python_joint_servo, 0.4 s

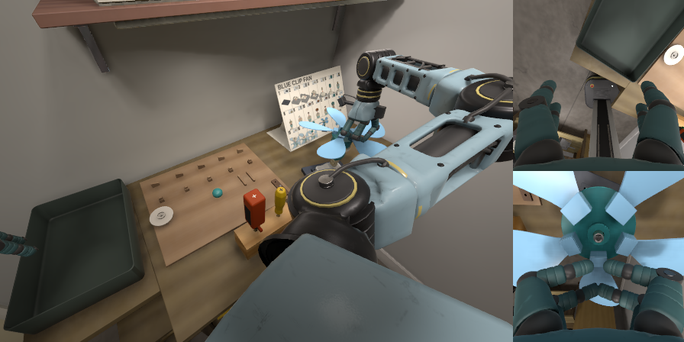R joints 69 134 -82 83 102 -94 66, 49 -684 1016, -15 9 -98, -45 -89 -1, 10, tips 19 -13 107, 19 13 106, -19 5 108, -19 -6 109. L joints 105 17 -92 76 -76 96 -31, 510 46 1077, 0 0 -100, 0 -100 0, 112, tips 19 66 131, 19 -66 131, -19 -66 131, -19 66 131. Torso joints 701. Base. Head -62 45. Camera 90 -73 1404, 33 -62 -71, -88 -47 0
right.servo_j([1.205, 2.347, -1.431, 1.454, 1.779, -1.647, 1.153])
right.gripper.move(0.010)
right.move_thumb(0.019, -0.013, 0.107)
right.move_index(0.019, 0.013, 0.106)
right.move_middle(-0.019, 0.005, 0.108)
right.move_ring(-0.019, -0.006, 0.109)
left.servo_j([1.840, 0.305, -1.610, 1.329, -1.331, 1.673, -0.539])
left.gripper.move(0.112)
left.move_thumb(0.019, 0.066, 0.131)
left.move_index(0.019, -0.066, 0.131)
left.move_middle(-0.019, -0.066, 0.131)
left.move_ring(-0.019, 0.066, 0.131)
torso.move(0.701)
base.move(0.000, 0.000, 0.000)
head.move(-1.081, 0.784)

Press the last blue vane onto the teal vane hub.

right.servo_j([1.196, 2.347, -1.415, 1.449, 1.782, -1.664, 1.152])
right.gripper.move(0.022)
right.move_thumb(0.019, -0.019, 0.108)
right.move_index(0.019, 0.018, 0.108)
right.move_middle(-0.019, 0.018, 0.108)
right.move_ring(-0.019, -0.018, 0.109)
left.servo_j([1.840, 0.309, -1.610, 1.334, -1.331, 1.673, -0.538])
